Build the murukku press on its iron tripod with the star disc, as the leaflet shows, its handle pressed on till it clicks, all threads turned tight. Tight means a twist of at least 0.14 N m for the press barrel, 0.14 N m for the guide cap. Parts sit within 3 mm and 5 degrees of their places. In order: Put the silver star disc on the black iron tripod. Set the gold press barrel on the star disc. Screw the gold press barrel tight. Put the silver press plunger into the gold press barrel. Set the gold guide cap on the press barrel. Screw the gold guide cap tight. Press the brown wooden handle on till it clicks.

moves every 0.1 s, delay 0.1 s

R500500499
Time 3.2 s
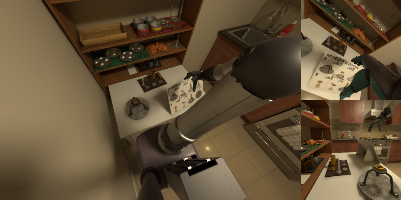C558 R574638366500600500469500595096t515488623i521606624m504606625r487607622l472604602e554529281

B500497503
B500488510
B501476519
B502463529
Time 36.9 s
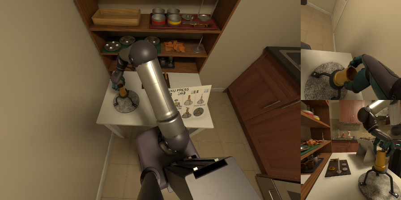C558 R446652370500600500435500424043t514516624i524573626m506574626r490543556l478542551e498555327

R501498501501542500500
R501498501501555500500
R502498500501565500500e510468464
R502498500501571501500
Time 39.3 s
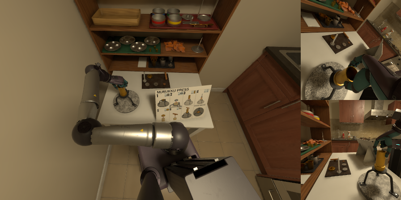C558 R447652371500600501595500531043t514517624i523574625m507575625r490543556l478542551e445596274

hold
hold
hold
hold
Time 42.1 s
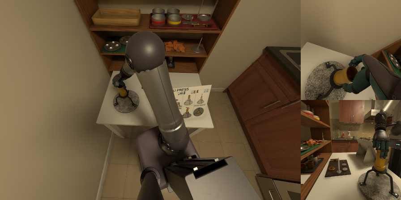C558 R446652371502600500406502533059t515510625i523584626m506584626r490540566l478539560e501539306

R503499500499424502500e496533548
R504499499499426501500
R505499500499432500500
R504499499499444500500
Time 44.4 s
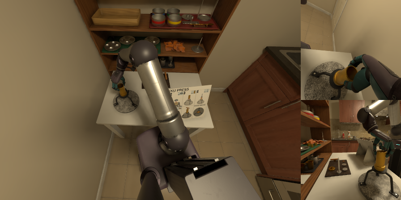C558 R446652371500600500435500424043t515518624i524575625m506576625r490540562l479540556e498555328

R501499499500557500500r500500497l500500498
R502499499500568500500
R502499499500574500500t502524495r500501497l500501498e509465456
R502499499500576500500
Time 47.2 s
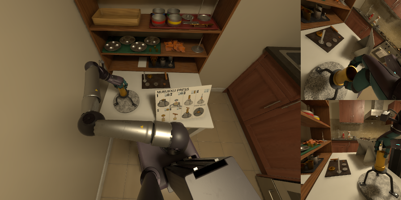C558 R447652371500600500600500510043t515517624i524575626m506575626r490543556l478542551e446598281

hold
hold
R502497499
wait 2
R502498499501502500500t501513498i499493499m500493498
R502498499501503500500t500501500i500499500m500499500
R502499499500498500500t500498500i500502500m500502500
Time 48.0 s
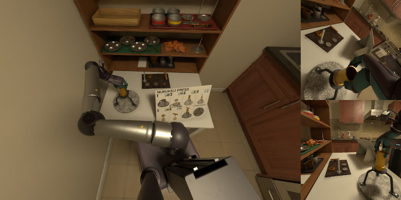C558 R447652371501600500600499509044t516517624i524575626m506575626r490543556l478542551e446598281

R501499500500489501500t500497500i500504500m500504500
R501499499500475501500t500493500i500509500m500509500r500499502l500499501
R501499499500460501500i500507500m500507500r500498504l500499503
R501499499500446500500t500497500r500496505l501498506e503484449
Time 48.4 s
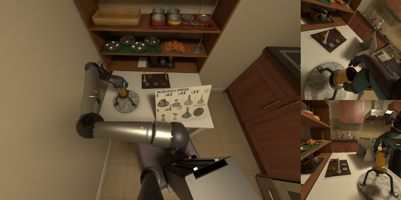C558 R447652371500600500597500523056t515511624i524582626m506582626r490543557l478541551e445597278

R501499499500435500500r500498506l500500504
R501499499501428499500t500501500r500500504l500500502
R501499498501426500500r500501503l500500502e525437468
R502499498502429500500i500499500r500500502
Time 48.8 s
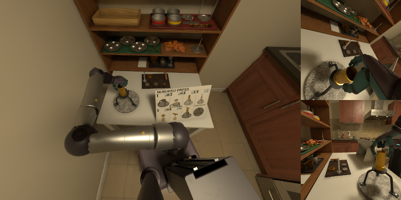C558 R447652372499600498562502579060t515509624i524584626m506584626r490540563l478540556e447589264

R503500498502433500500r500500502
R503500499502440500500r500500502l500500502
R502499499502447500500
R501497499502452501500l501500501
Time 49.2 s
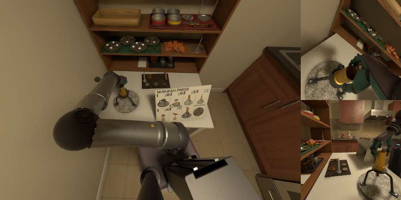C558 R447653371500600498496502600059t515510624i524583626m506584626r490540566l478540558e460562266

R500496499502455501500l501499501e581439572
R499494499502457501500e578456569
R499493500502458501500e569472560
R499493500501459502500e559484553
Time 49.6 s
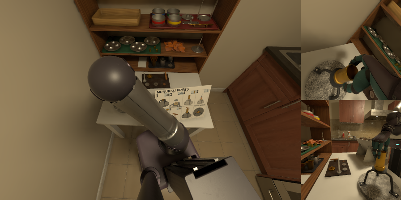C558 R447654371502600499445502583059t515510624i524583626m506584626r490540566l479539560e488539292

R500494500501455502500e549493547
R500495500500446502500
R499495501500436502500
R500496501500429502500
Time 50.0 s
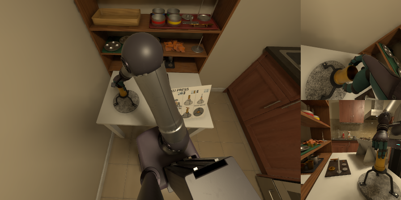C558 R447653371502600500414502551059t515510624i524583626m506584626r490540566l479539560e499538303

R501497501499425502500e504526549
R503498500499424502500
R504499499498426501500
R504499500498431500500
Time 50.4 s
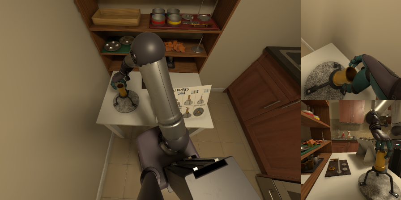C558 R446652371501600501406501466059t515510624i524583626m506584626r490540566l479539560e501547320

R504499500498442500500
R504499500499461500500e488525520
hold
hold
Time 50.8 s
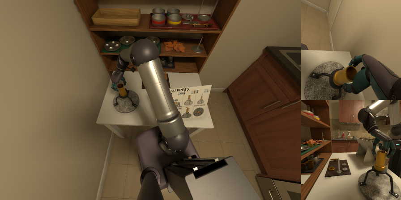C558 R446652371500600500433500426059t515510624i524583626m506584626r490540566l479539560e499554327

hold
hold
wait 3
R500500499
hold
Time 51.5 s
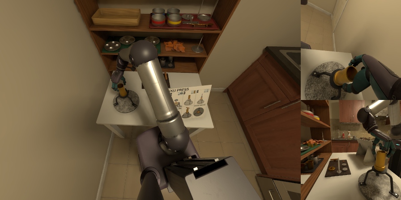C558 R447652371500600500436500423059t515510624i524583626m506584626r490540566l479539560e498555328

hold
hold
hold
Rt500505500i500495500m500494500
hold
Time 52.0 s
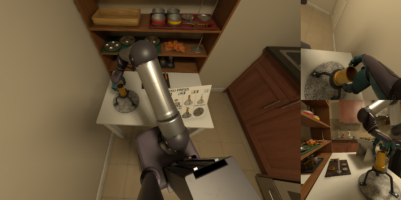C558 R446652371500600500436500423059t515510624i524583626m506584626r490540566l479539560e498555328

Rt500505500i500495500m500494500
Rt500504500i500495500m500494500
Rt500504500i500494500m500494500
Rt500499500i500494500m500499499
Rt500506499i499497499m500496498
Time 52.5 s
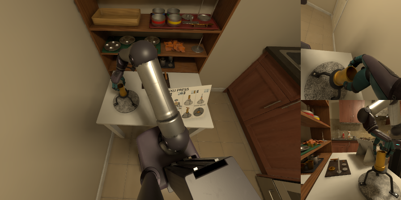C558 R446652371500600500436500423046t515515625i524575626m506576626r490540566l479539560e498555328

Rt501515497i499494498m500492497r500500497l500500498
Rt501524495i499490498m500489497l501500497
Ri499488498m500488497r500500497
R501499499500505500500t501523496i498487498m499487497r500500497l501501497
R501499499500520500500r500500497
